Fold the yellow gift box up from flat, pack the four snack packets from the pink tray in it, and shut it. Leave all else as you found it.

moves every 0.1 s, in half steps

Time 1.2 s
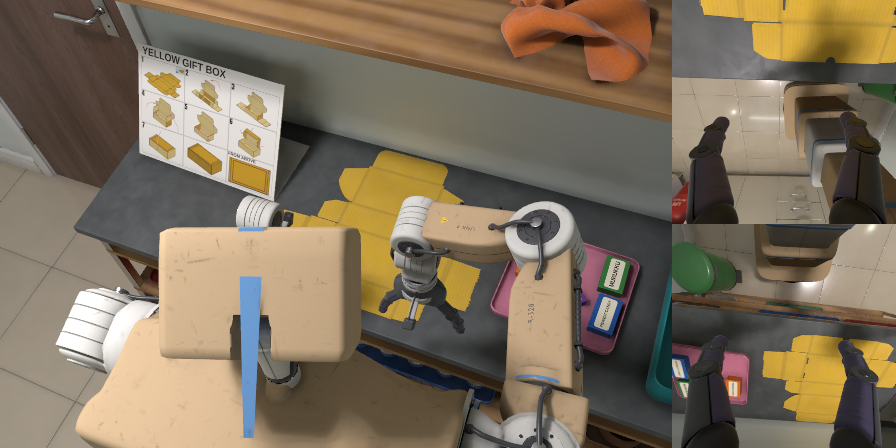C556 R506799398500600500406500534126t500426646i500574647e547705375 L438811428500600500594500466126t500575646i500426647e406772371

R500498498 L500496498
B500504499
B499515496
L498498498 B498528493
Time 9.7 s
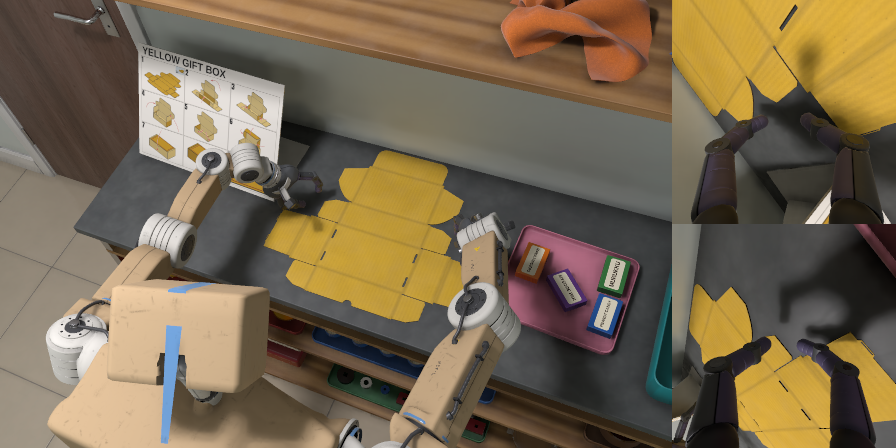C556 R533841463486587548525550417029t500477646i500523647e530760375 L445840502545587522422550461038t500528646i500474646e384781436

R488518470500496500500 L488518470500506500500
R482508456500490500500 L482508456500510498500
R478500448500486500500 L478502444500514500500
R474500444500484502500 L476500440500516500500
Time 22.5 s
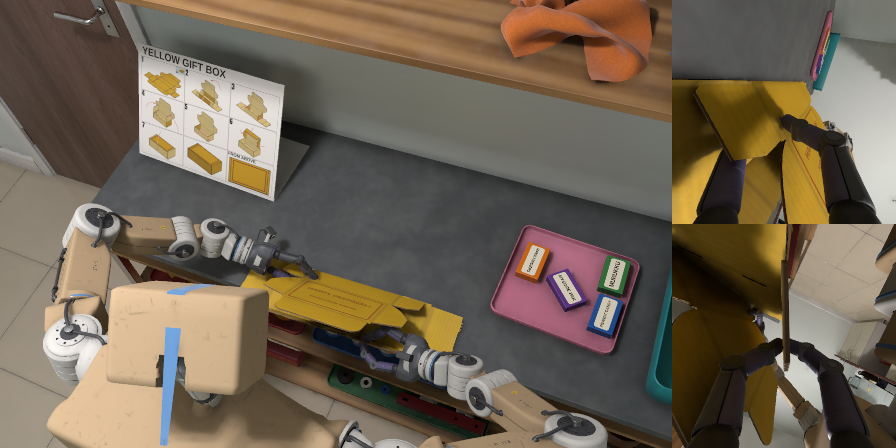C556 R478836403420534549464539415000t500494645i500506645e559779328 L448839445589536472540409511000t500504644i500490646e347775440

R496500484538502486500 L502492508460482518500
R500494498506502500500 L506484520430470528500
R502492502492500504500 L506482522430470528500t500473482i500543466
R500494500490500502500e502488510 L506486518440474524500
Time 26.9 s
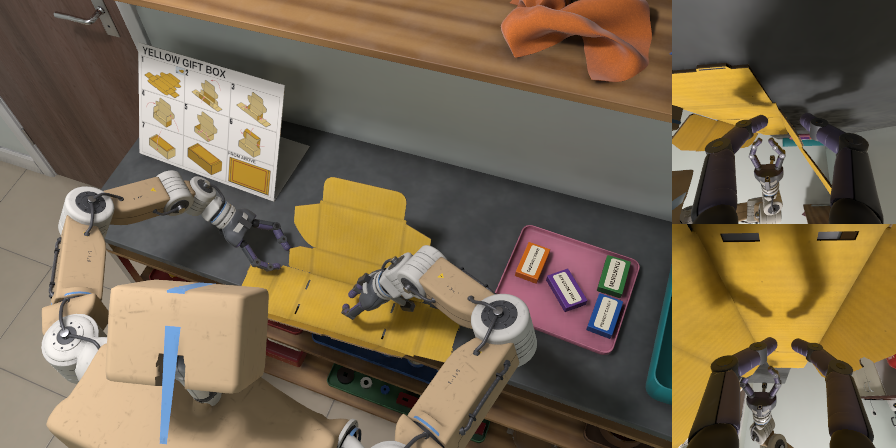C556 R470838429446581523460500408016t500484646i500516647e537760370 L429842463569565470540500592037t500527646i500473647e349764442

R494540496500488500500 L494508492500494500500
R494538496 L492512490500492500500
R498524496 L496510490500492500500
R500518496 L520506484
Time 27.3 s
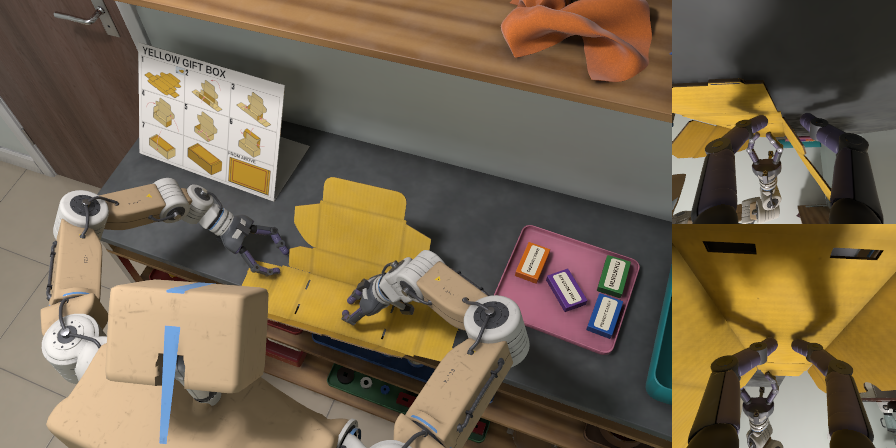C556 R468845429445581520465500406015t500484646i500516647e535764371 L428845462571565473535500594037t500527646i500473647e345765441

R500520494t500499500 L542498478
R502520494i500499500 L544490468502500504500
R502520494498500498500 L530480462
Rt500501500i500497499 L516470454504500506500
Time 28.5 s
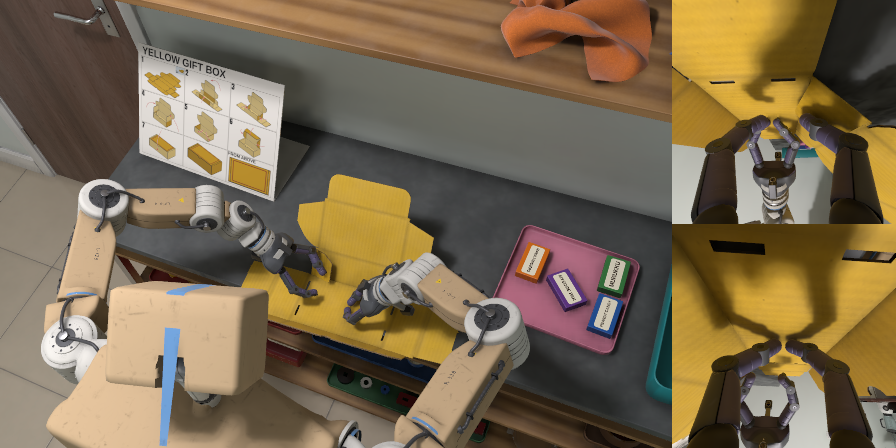C556 R469846429445580522465501406004t500489643i500510644e535765371 L451839443563574476535500594037t500526646i500473647e358760443

Rt500487506i500510504 L452492506500498498500e458490496
Rt500486506i500510504 L422492516498500494500e434490492
Rt500485506i500511504 L416496524496500490500t500501500
Rt500485506i500511504 L410500530496500492500
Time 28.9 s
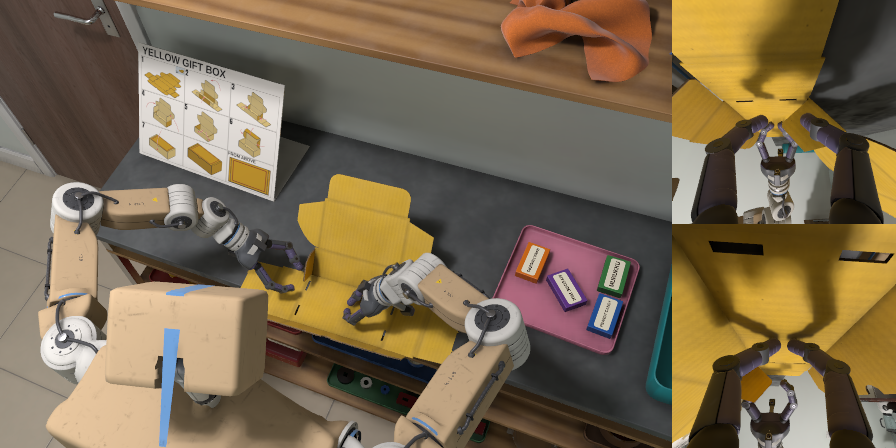C556 R469845429445580522465501406007t500488644i500512645e535765371 L435838447567571476534500594038t500527646i500473647e346759442

Rt500484506i500512504 L412502524498502496500
Rt500483506i500512504 L428508490500504496500
Rt500482505i500513504 L444516452502504494500
Rt500480505i500513504 L458522428504506492500
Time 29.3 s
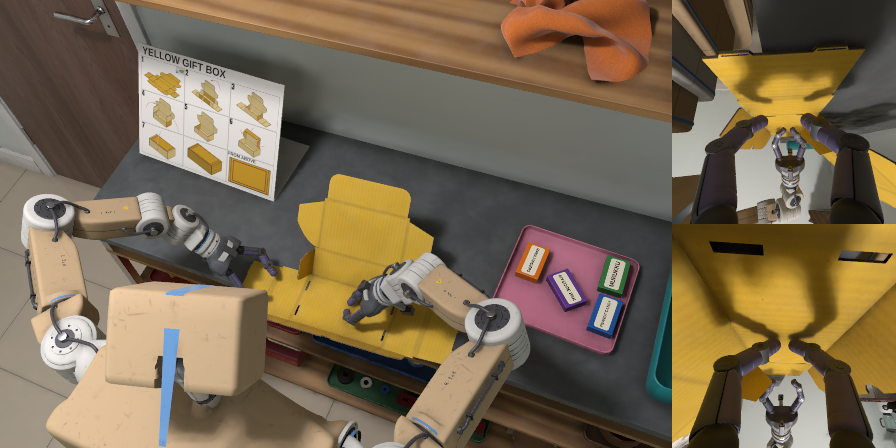C556 R469845429445580522465501406009t500488645i500513646e535765371 L421841443569568475536497593038t500528646i500473647e332761437

Rt500480505i500514504 L470522422504506492500
Rt500479505 L494518428506508492500
Ri500514504 L516510442508510494500e504506502
Rt500480505 L540498466510510496500e530500516
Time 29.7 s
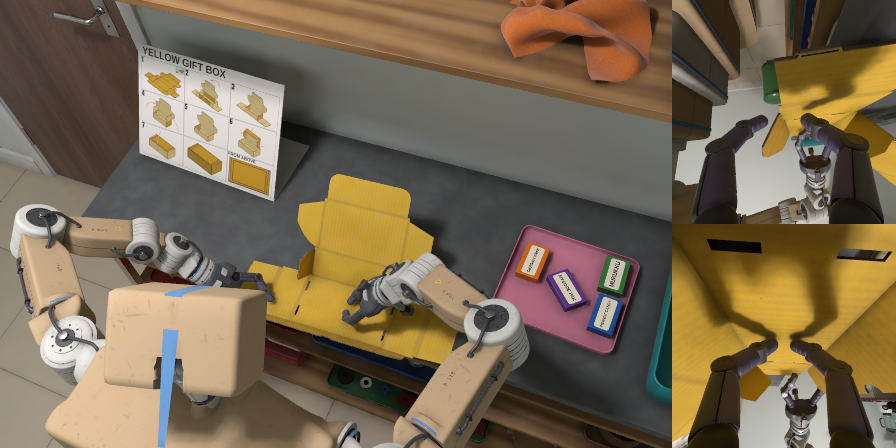C556 R468845429445580521465501406013t500485645i500515646e535765371 L421844429570566474542491590038t500528646i500473647e327764434

Ri500514504 L552486488512512498500
L552474512514514500500
L544466530516514502500
L548464528516512504500
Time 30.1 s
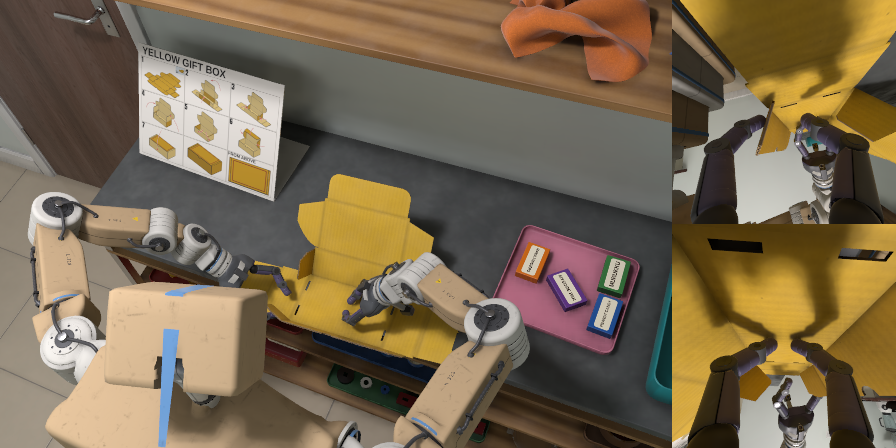C556 R468845429444580521465501406015t500484645i500515646e535764371 L431839433568569474550482585040t500528646i500471647e336761438

L558468516516510506500
Rt500482504i500514504 L564480496510506506500i500503499
L564492482506502506500i500504499
L558504468502500506500i500504499
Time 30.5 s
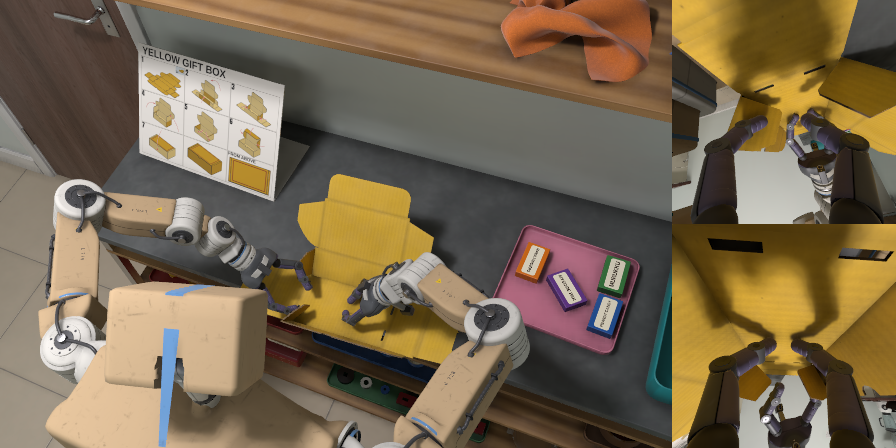C556 R468845429444580521465501406016t500483646i500516646e535764371 L442837432564573476554479581038t500528646i500473646e348758442

L546508466
Rt500485504 L510502488
Ri500514505 L474494514500498498500
Rt500486504 L450490528498498496500i500499501e452490492
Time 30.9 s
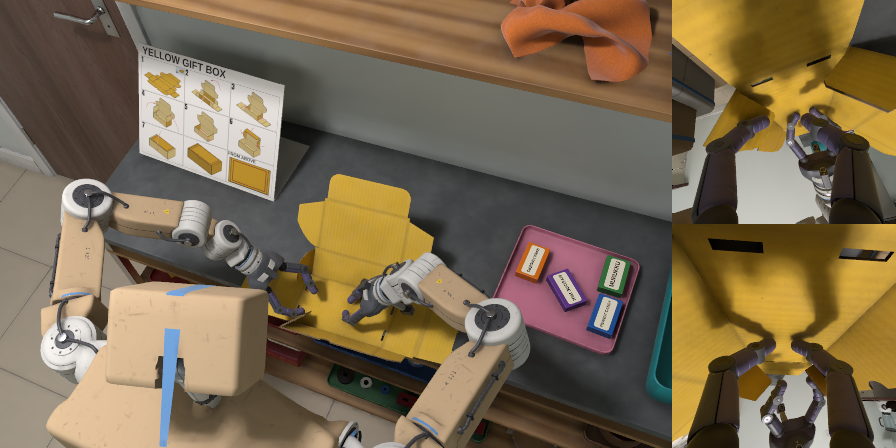C556 R468845429444580521465501406017t500482646i500516646e535765371 L444837431564574477554479582036t500528646i500475646e351758443

L444494528496498496500i500498501
Rt500487504 L440498526492494494500
Rt500488503 L440502520490492494500
Rt500489503 L460502510i500499500
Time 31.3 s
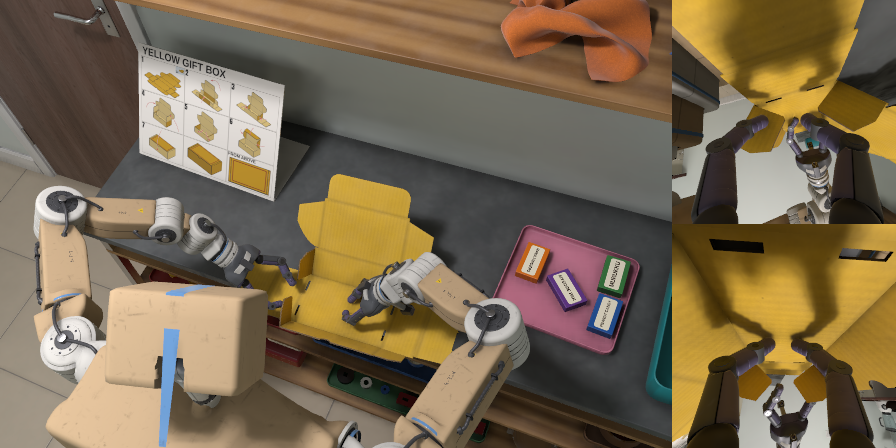C556 R468845429444580521465501406018t500482646i500516647e535764371 L432837436567570476550482585037t500528646i500474647e339758440

Rt500490503 L484500504
hold
Rt500491503
hold
Rt500492503
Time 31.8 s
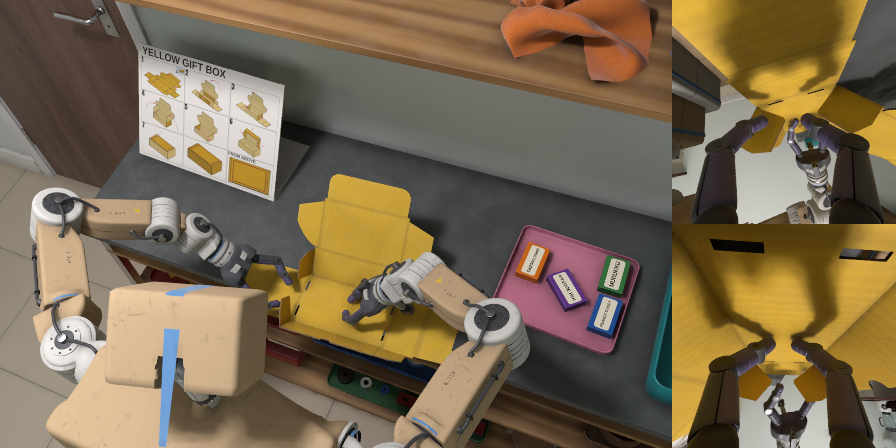C556 R469845429444580521465501406017t500482646i500516647e535764371 L431837436567570475550482585038t500528646i500473647e337759439

R500516494t500480501i500526502 L502482508496494508500t500498499i500503499
R500502492t500478501i500528502 L504448526490480524500t500494498i500510497
R510492486498502500500t500478500i500530501 L512428532502484530500t500498500i500504499
R528482478500502504500t500490500i500523500 L526438516534512522500t500494499i500510498
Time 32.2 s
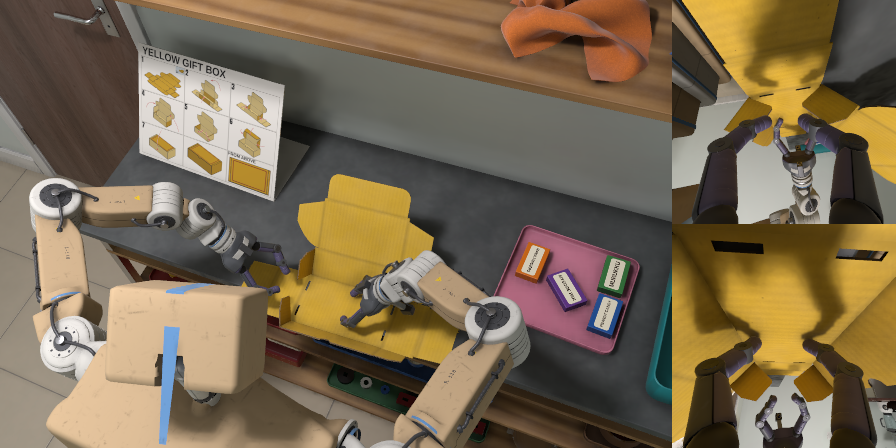C556 R469845428445581521465500406056t500463647i500536648e536764370 L432829441560577479544490589028t500524645i500479645e340751440

R548474474504502508500t500506499i500509499 L536458500560540510500t500502502i500496502e560436506
R560476472506500512500t500511499i500489499 L538470492570554502500t500502501e554448502
R564480472506500512500t500511499i500483499 L538476492572558500500e552458500
R566484474504500512500i500484499 L538480492572558500500e550464498
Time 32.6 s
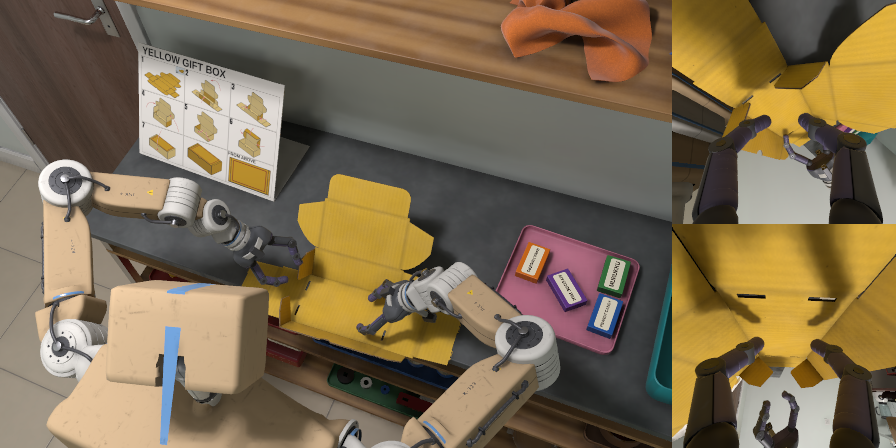C556 R481840423440576524464501407050t500470646i500536647e546763360 L439823442554584498570457556032t500525646i500476647e351740440

R564486476502500510500 L536480492570556498500
R562492474502498506500 L536480492568556498500
R562494474502498504500 L542486490570554498500
R562496476500500502500e518488470 L550498488570546498500
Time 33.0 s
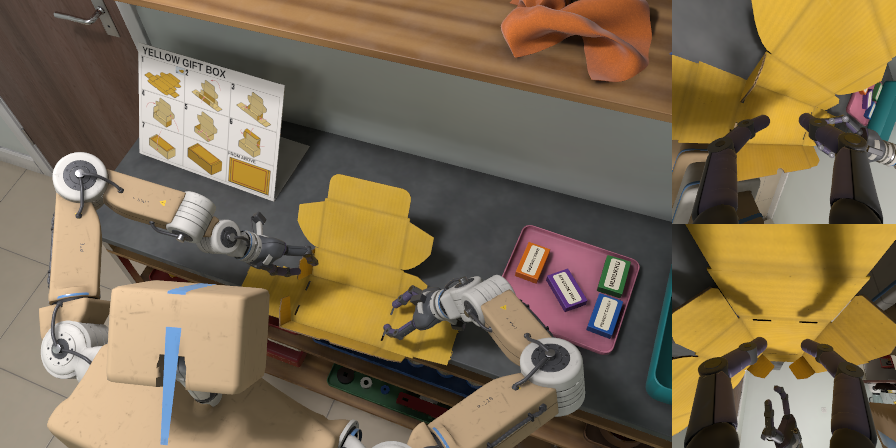C556 R492838419436573525464501407039t500472646i500528647e553762350 L446819441557581515581442505033t500526646i500476647e361735440

R560498476 L556518488562530500500
R558498476 L560538488548506500500
R554502488 L556554486532492500500
R544506512502500504500 L544564488520490506500
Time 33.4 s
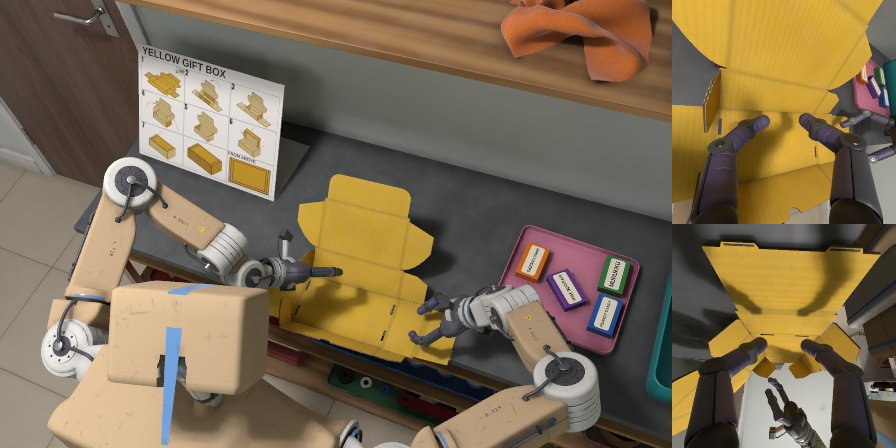C556 R507838414435572525464500407039t500472646i500528647e556760345 L460826439560570539580449469034t500526646i500476647e383740438

R534510534502500506500 L526568494512494512500e590546478
R524512546502500506500 L512566500506498516500e560540482
R520512552502500506500 L502558502502500514500e536536490
R518514552502500506500 L498538500
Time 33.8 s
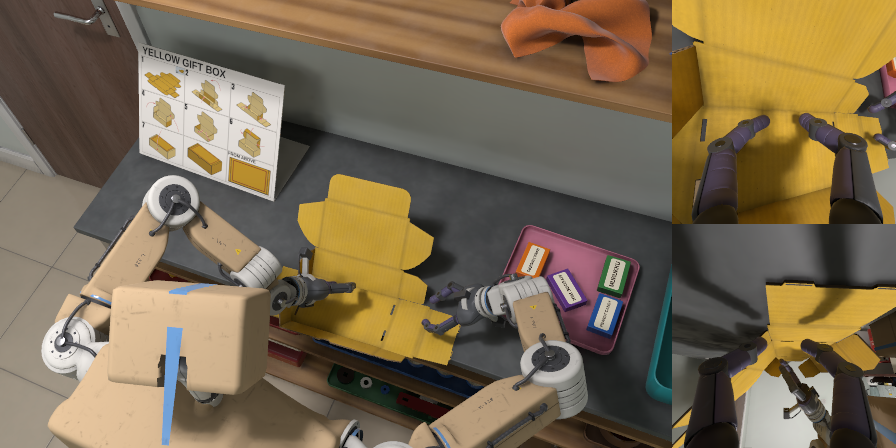C556 R513841423432568526464500407039t500472646i500528647e552764352 L464840439552573544585459467034t500526646i500476647e396749434

R504512546504500506500 L496524498
R474512534 L496520498e496526506
R452508516 L496514498e492524508
R446496500500502496500 L498512496i500496501
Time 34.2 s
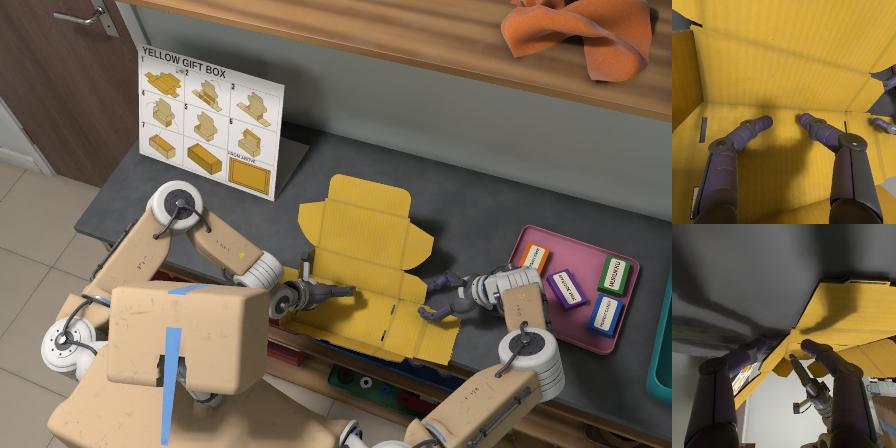C556 R511844430429566526465500406039t500472646i500528647e546768359 L464844439552573545585460467030t500526646i500479645e396752435

R454484484498502494500 Li500494502
R460470472498500492500 L502508494496500500500i500492503
R458468470498500492500 Li500490504
R448470480496500492500t500501500 Li500489504
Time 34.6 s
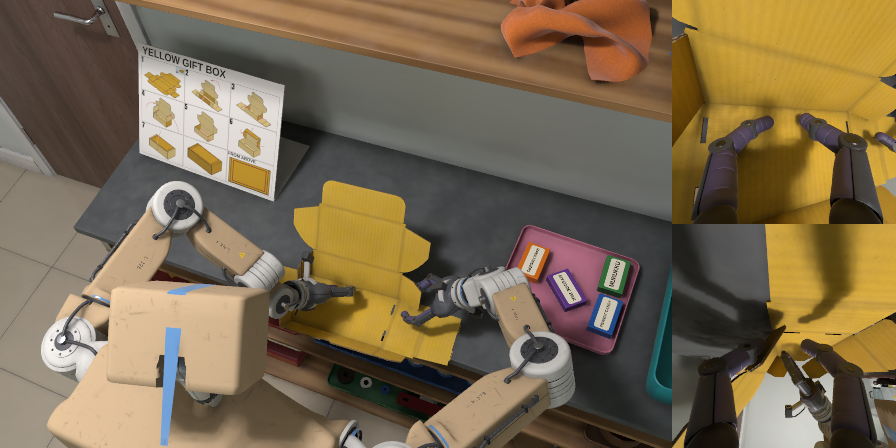C556 R501840426433570526464501407040t500471646i500528647e550764355 L464844440551574545586461467029t500526646i500480644e396753435

R442480496496498492500t500502500 L500508494i500488504
R438490512498498492500 Li500488504
R438498524498498494500 Li500487505
R444508530 Li500486505
